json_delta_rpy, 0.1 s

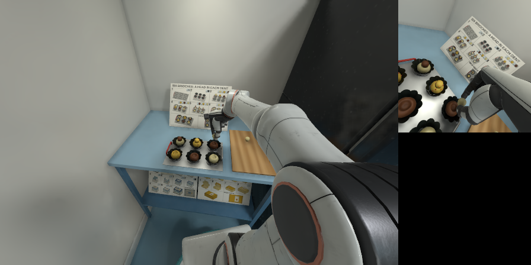R 571 -44 963, 0 1 -100, 100 6 0, 9, tips 22 44 176, 22 86 178, 9 63 94, -14 59 84, -31 58 76. Base. Head -10 39. Camera 25 141 1441, 76 -14 -63, -17 -98 0

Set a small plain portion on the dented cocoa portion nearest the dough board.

{"arm": {"position": {"x": -0.7, "y": -0.6, "z": -7.6}, "grip": 0.00}}
